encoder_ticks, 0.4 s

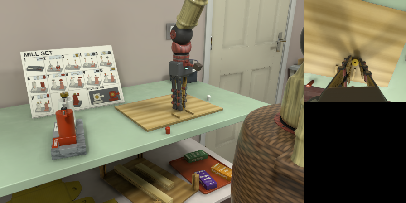R joints 6 12 47 87 0 34 -16, 556 -53 893, -1 0 -100, 18 -98 0, 23. Torso joints 265. Camera -176 615 1253, 77 -55 -33, -59 -81 -2
2116,2184,2587,3035,2050,2434,1862,23,265

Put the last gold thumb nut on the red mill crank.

2110,2147,2568,3053,2048,2474,1792,20,265
